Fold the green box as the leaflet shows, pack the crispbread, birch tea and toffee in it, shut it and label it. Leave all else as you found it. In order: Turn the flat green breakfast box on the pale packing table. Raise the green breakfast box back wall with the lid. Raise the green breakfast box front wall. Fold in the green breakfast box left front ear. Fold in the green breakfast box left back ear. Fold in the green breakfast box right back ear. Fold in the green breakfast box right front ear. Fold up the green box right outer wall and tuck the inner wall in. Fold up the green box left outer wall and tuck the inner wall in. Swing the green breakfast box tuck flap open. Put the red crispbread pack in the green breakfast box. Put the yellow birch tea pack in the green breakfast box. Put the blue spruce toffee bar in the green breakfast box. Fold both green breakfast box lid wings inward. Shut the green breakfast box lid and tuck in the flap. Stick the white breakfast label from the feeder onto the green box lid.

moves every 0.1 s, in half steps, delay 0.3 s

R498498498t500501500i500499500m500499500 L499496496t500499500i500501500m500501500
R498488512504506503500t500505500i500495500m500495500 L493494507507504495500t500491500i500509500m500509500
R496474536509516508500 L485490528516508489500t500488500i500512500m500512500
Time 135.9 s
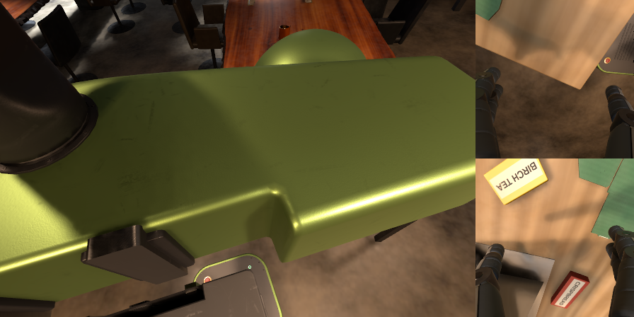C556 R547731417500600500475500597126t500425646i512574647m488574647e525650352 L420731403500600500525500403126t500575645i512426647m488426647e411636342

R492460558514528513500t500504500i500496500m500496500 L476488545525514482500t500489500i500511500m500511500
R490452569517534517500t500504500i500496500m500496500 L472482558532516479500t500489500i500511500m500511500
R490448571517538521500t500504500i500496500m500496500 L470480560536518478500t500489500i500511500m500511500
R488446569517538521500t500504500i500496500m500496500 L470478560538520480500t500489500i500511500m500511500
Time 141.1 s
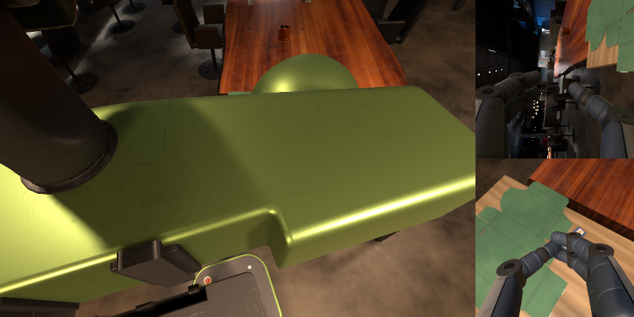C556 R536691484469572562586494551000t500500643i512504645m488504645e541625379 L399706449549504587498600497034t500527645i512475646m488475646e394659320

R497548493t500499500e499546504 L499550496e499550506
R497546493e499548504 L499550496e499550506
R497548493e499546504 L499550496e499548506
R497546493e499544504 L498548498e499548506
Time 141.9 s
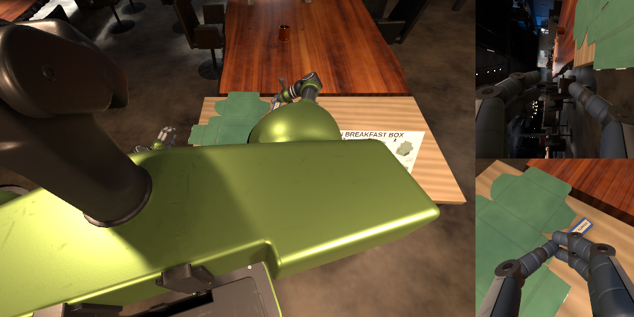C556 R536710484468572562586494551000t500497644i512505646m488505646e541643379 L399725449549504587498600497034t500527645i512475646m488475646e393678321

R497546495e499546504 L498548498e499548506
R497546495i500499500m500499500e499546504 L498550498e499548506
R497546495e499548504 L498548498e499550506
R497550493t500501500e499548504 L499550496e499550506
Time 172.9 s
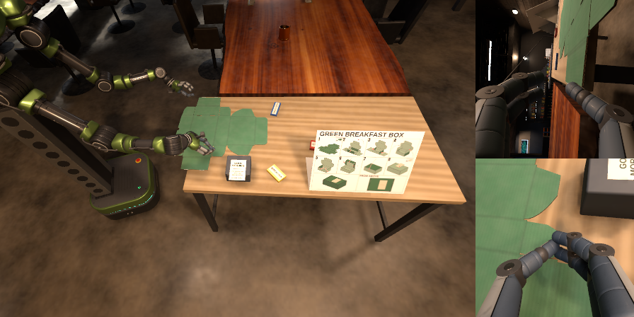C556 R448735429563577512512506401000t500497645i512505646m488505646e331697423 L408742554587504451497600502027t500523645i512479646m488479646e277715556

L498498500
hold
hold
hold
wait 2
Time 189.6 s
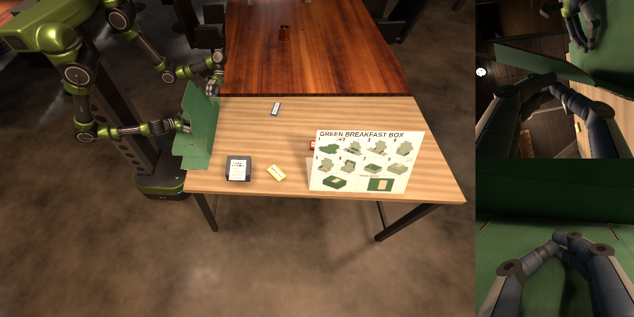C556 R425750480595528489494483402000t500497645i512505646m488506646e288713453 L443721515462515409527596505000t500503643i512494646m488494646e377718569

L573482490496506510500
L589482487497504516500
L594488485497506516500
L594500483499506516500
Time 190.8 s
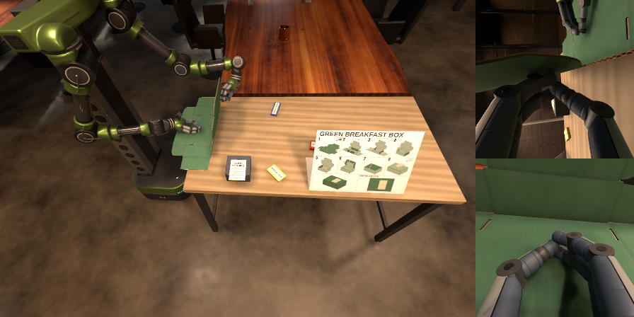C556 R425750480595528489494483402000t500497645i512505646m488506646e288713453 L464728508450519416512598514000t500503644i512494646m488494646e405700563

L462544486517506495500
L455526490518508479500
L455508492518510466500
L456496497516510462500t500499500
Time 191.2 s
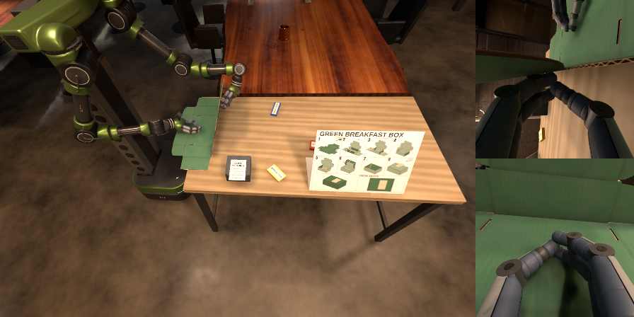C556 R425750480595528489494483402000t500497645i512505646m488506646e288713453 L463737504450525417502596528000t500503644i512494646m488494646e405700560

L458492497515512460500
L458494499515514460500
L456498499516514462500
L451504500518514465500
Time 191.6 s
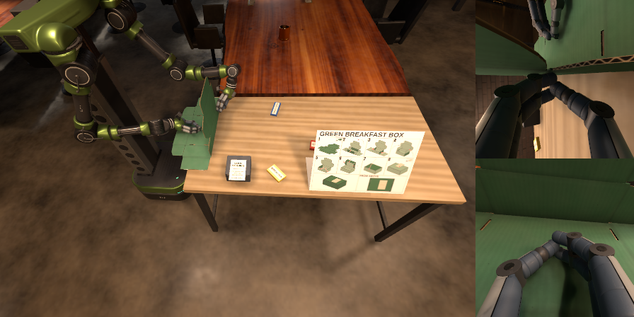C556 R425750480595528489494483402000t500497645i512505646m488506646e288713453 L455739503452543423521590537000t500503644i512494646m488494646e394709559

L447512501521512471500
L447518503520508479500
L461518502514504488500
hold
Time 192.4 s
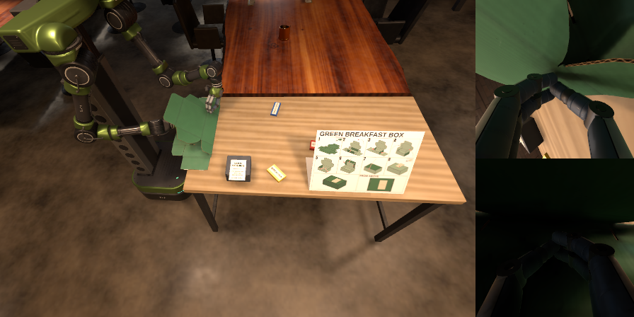C556 R425750480595528489494483402000t500497645i512505646m488506645e288713453 L443741504462568438551572548000t500502644i512494646m488494646e378716558

hold
L518498499492498509500
L541490497483496519500
L556488495477492529500i500501500
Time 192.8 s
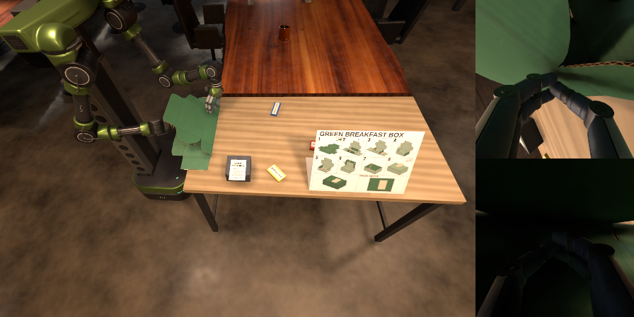C556 R425750480595528489494483402000t500497645i512505646m488506645e288713453 L443741504462568438551572548000t500502644i512494646m488494646e378716558

L558490495478488535500
L553496499480486537500
L549502500483484540500
L544506501483486542500
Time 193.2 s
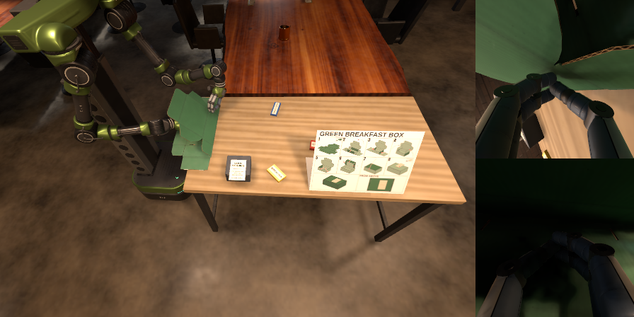C556 R425750480595528489494483402000t500497645i512505646m488506646e288714453 L447739503457560432543579543000t500502644i512494646m488494646e384714558

L542508501485488542500
L549512500486490538500
L553516501488490533500
L540512501492494521500
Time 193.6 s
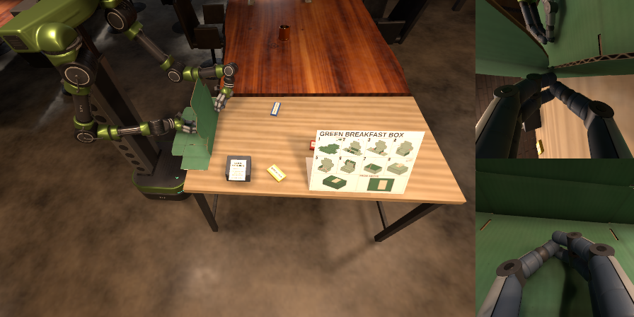C556 R425750480595528489494483402000t500497645i512505646m488506646e288713453 L455739503452541423520591536000t500502644i512494646m488494646e395707559

hold
hold
hold
hold
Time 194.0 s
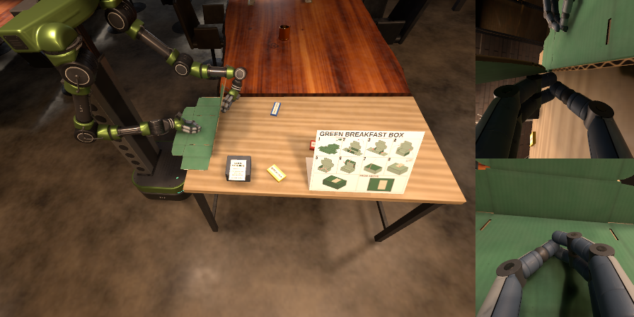C556 R425750480595528489494483402000t500497645i512505646m488506645e288713453 L464741503449524418499596529000t500502644i512494646m488494646e410696559

hold
hold
L500502498
L501504496
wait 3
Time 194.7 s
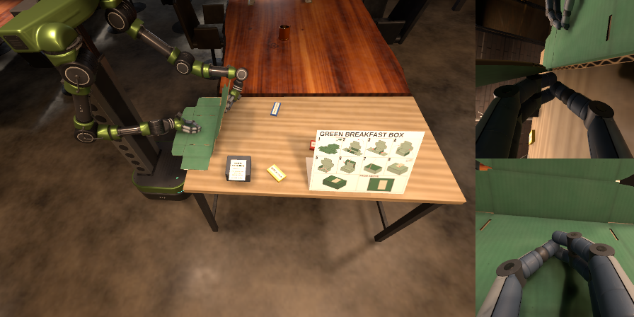C556 R425750480595528489494483402000t500497645i512505646m488506646e288713453 L464741503449524418498596529000t500502644i512494646m488494646e410695559

R496514499 L507500530
R496504499501498506500 L512498563
R494492499 L515492594
R494478499501498504500 L512484608
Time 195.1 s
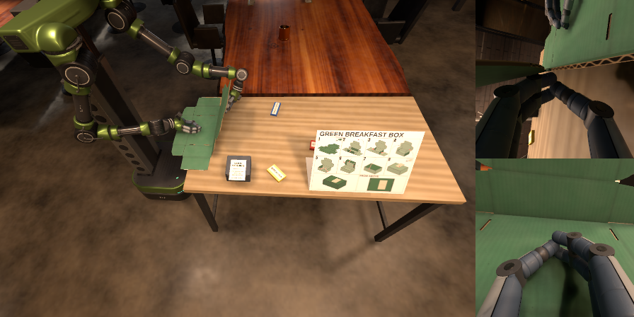C556 R425750480595529489494483402000t500497645i512505646m488506646e288713453 L464741503449524418498596529000t500502644i512494646m488494646e410695559

R490464498502500500500 L507478617
R488452496504502501500 L503472618498500500500
R494456485508510501500 L499470603492496501500
R505462472513516504500 L497466581482492501500
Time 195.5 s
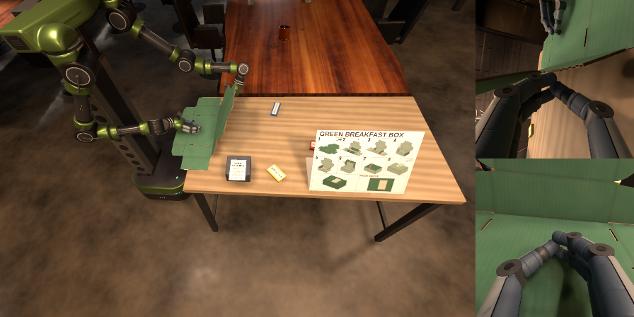C556 R424748480595531490496483402000t500497645i512505646m488506646e286713453 L467739520449524417498596529000t500502644i512494646m488494646e411696567

R512470464515520505500 L492466549471486503500
R515472460518522503500 L490464525463482502500
R515474460518522503500 L487462508459480503500
R513472460518522503500 L486462502459478503500
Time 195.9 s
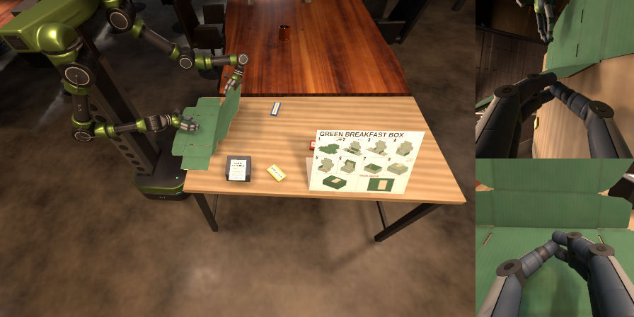C556 R424742477593533487490488401000t500497645i512505646m488506646e285712454 L467735534452519415497597523000t500502644i512494646m488494646e410697573

R511474459518522503500 L484460499459478505500
R509474461518522501500 L484458499458478507500
R509472461518522501500 L484456499456478509500
R509472461518522501500 L484456501456478511500
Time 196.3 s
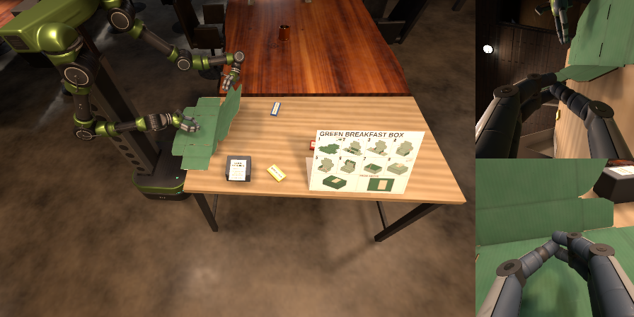C556 R427737469590537478476499403000t500497645i512505646m488506646e286713458 L466727536464495407494600497000t500502644i512494646m488494646e402703578

R506472463518520501500 L486456502455480513500
R506476466516518501500 L485456504457482513500
R502484478 L487454506455484513500
R500492488 L487454506456484511500
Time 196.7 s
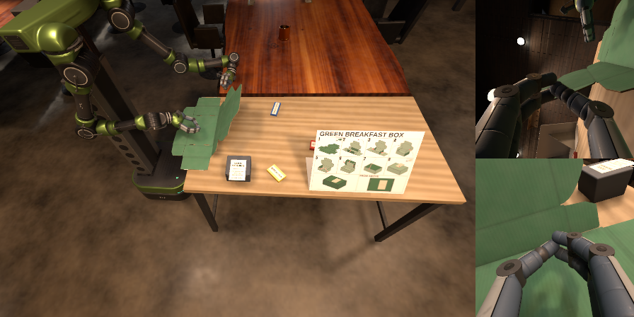C556 R428733463587540472466508406000t500497645i512505646m488506646e287713459 L464720536475473407490596475000t500502644i512494646m488494646e396708579

R499498496502502498500 L485454504455484513500
L484452501457484513500
L482452499457482513500
L480452499457482515500
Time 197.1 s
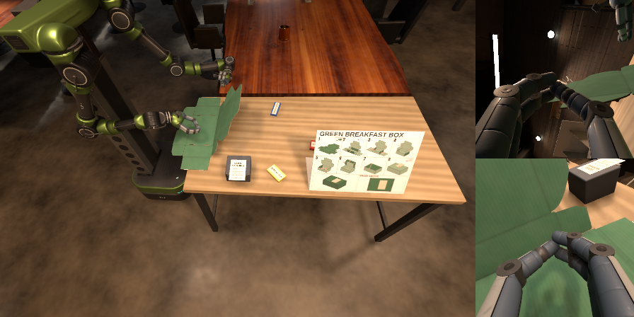C556 R429730460585542469460513409000t500497645i512505646m488506646e288714461 L462712537486449415487586450000t500502644i512494646m488494646e389712579

L478452498459484515500
L478456498463486516500
L482470497474490512500
L490484498
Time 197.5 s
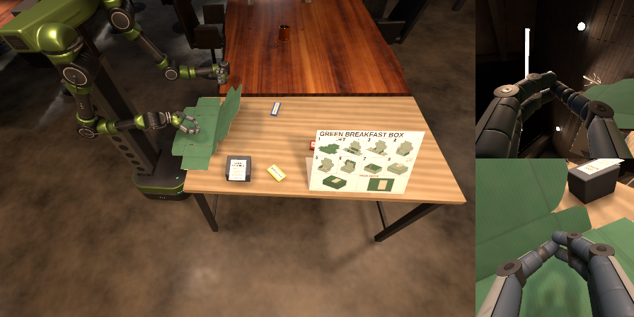C556 R429730460585542469460514410000t500497645i512505646m488506646e288714461 L460703537500429430487570430000t500502644i512494646m488494646e379717577

hold
hold
hold
hold
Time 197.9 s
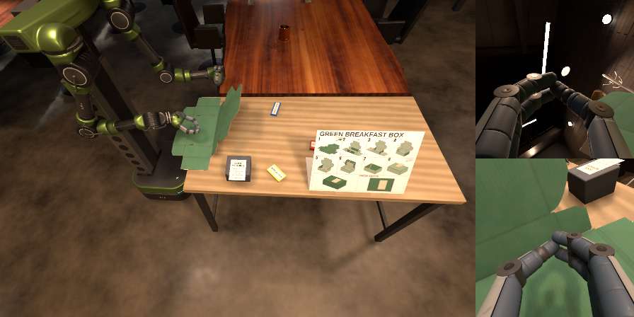C556 R429730460585542469460514410000t500497645i512505646m488506646e288714461 L458698537508420441487558420000t500502644i512494646m488494646e371720574

hold
hold
L496498501
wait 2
L496498499
hold
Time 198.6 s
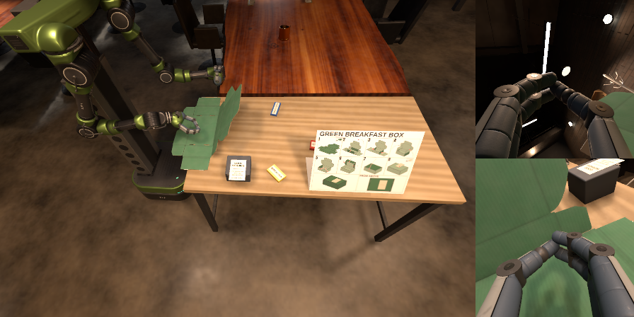C556 R429730460585542469460514410000t500497645i512505646m488506646e288714461 L458698537508420441487558420000t500502644i512494646m488494646e371720574

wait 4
R498494500 L498494500
R498482500e500484500 L498482500e500484500
R498468500e500468500 L498468500e500466500
R498452500e500452500 L498452500e500452500
R498440502e502448498 L498438500e500448500
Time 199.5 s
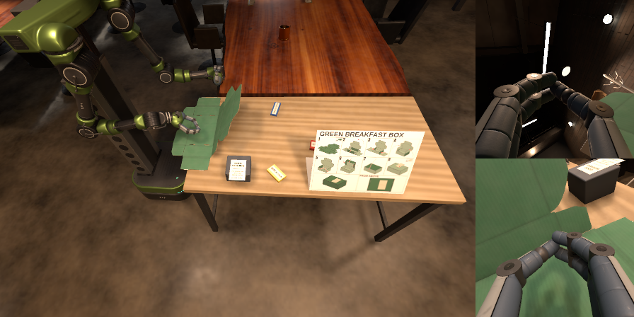C556 R429730460585542469460514410000t500497645i512505646m488506646e288714461 L457698537508420441487558420000t500502644i512494646m488494646e370720574

R498436502e502448498 L498436500e500448500
R498440500e502448500 L498440500e500448500
R498446500e502448500 L498444500e500448500
R498446500e502448500 L498446502e500448500
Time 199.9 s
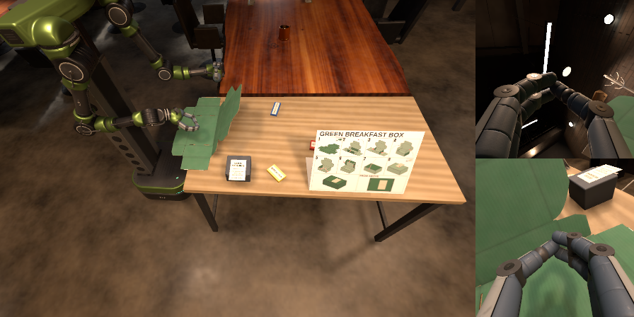C556 R429723460585542469460514410000t500497645i512505646m488506646e288708461 L457691537508420441487558420000t500502644i512494646m488494646e370714574

R498446500e502448500 L498446502e500448500
R498446500e502448500 L498446502e500448500
R498448500e502448500 L498448500e500448500
R498450500e500448500 L498450500e500448500
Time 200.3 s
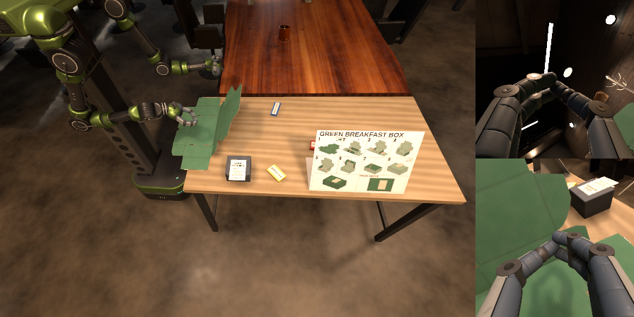C556 R429713460585542469460514410000t500497645i512505646m488506646e288699461 L458681537508420441487558420000t500502644i512494646m488494646e370705574

R498450500e500448500 L498450500e500448500
R498446500e500448500 L498446500e500448500
R498446500e500448500 L498446500e500448500
R498452500e500448500 L496452499e500448500
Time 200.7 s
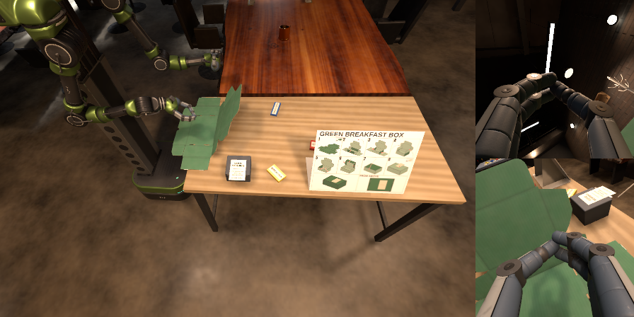C556 R429705460585542469460514410000t500497645i512505646m488506646e288690461 L458672537508420441487558420000t500502644i512494646m488494646e370696574

R498466500e500452500 L496466499e502452500
L498480500
L498492500
hold
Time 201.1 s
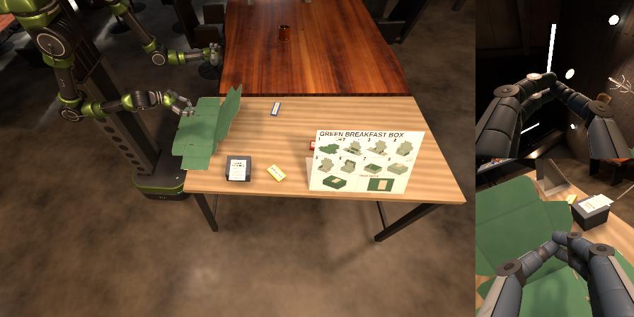C556 R429696460585542469460514410000t500497645i512505646m488506646e288681461 L458664537508420441487558420000t500502644i512494646m488494646e370687574

hold
hold
hold
hold
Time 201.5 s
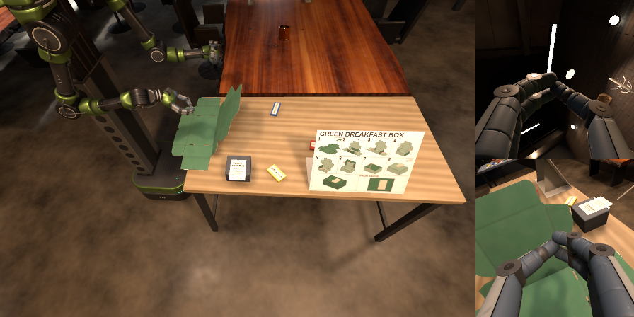C556 R429694460585542469460514410000t500497645i512505646m488506646e288677461 L458662537508420441487558420000t500502644i512494646m488494646e370683574

B496496500
B487488501
B475478502
R489496494 B465469503
B459463503
B457461503
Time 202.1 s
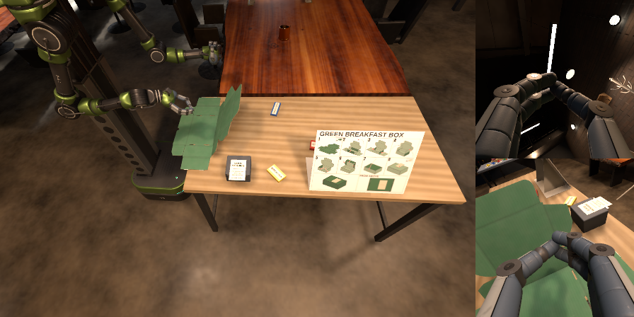C556 R427694458585542469460513409000t500497645i512505646m488506646e282677457 L455662536509420441487558419000t500502644i512494646m488494646e364684570

B459463503
B466469502
B476478502
B488489501
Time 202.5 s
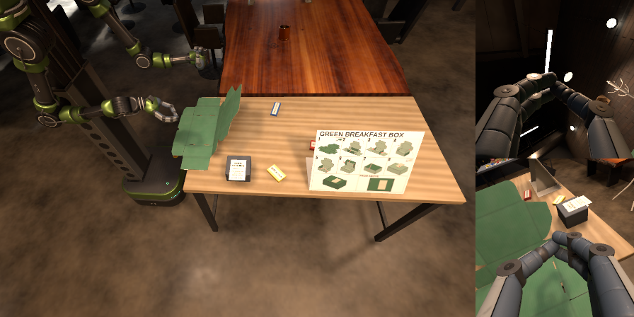C556 R408693446586542469461514409000t500497645i512505646m488506646e268677446 L436661524508420441488558420000t500502644i512494646m488494646e349684560

hold
hold
hold
hold
